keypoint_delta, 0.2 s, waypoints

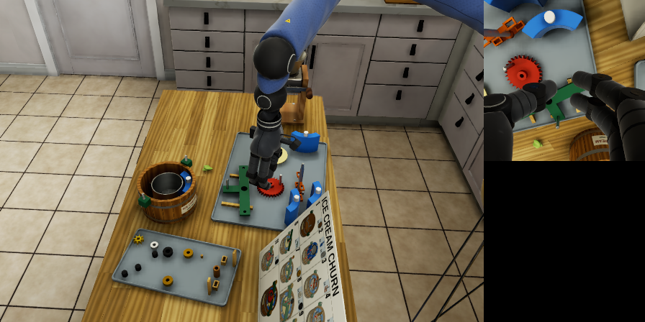R 76 805 823, 1 100 -1, -50 0 -87, 17, tips 0 -21 177, 15 19 178, -15 18 178. Base. Camera 947, 1 67 74, 100 -1 0

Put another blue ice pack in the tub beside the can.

R559507488504500504495500500t500500500i500500500m500500500 B500500500
